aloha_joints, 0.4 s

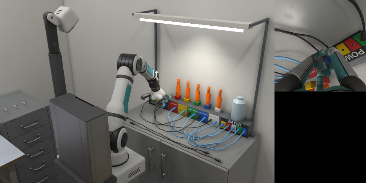R joints -25 33 90 -11 39 29, 678 254 46, 34 2 -94, 94 6 34, 39, tips 0 28 100, 6 -1 142, 16 22 108, -16 22 108, -7 -1 142. Torso joints 528. Base. Camera -586 -856 875, 63 67 -39, 72 -70 -3
[-0.435, 0.579, 1.569, -0.198, 0.674, 0.506, 0.25, 0.000, 0.028, 0.100, 0.006, -0.001, 0.142, 0.016, 0.022, 0.108, -0.016, 0.022, 0.108, -0.007, -0.001, 0.142, 0.528, 0.000, 0.000, 0.000]

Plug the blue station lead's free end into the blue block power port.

[-0.430, 0.599, 1.529, -0.175, 0.708, 0.481, 0.25, 0.000, 0.028, 0.100, -0.006, -0.001, 0.134, 0.016, 0.022, 0.109, -0.016, 0.022, 0.108, 0.005, 0.000, 0.134, 0.528, 0.000, 0.000, 0.000]
